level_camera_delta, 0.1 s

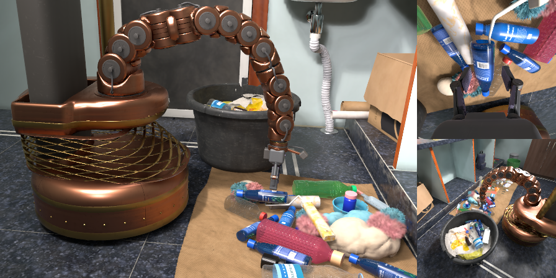R 253 684 1340, -4 99 -13, -24 -14 -96, 63. Camera 808, 1 36 93, 100 -2 0

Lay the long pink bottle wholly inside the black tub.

R501525501500500499500
